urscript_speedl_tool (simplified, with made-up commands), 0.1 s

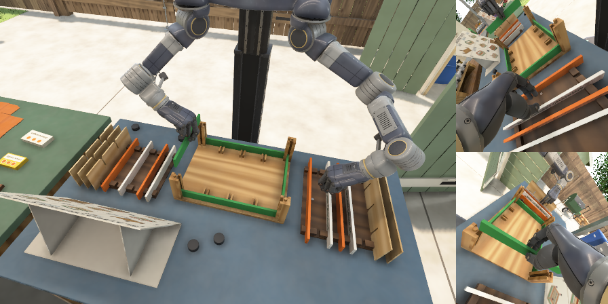R -128 579 616, 8 99 -8, 97 -10 -24, 3, tips 15 38 123, 24 56 125, 6 57 125, -10 43 56, -22 41 51. L 343 663 466, 1 100 0, 97 -1 -25, 14, tips 15 -33 124, 24 -61 125, 6 -61 125, -10 -40 66, -21 -39 59. Base. Camera 749, 1 73 69, 100 -1 0

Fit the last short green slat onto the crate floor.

right: speedl(in_tool([0.000, 0.000, 0.000, 0.00, 0.00, 0.00]), a=5)
right: rq_move(255)
right: set_thumb([0.000, 0.000, 0.000])
right: set_index([0.000, 0.000, 0.000])
right: set_middle([0.000, 0.000, 0.000])
right: set_ring([0.000, 0.000, 0.000])
right: set_little([0.000, 0.000, 0.000])
left: speedl(in_tool([0.004, 0.026, 0.057, 0.00, 0.00, 0.00]), a=5)
left: rq_move(218)
left: set_thumb([0.000, 0.000, 0.000])
left: set_index([0.000, 0.000, 0.000])
left: set_middle([0.000, 0.000, 0.000])
left: set_ring([0.000, 0.000, 0.000])
left: set_little([0.000, 0.000, 0.000])
set_base([0.000, 0.000, 0.00])
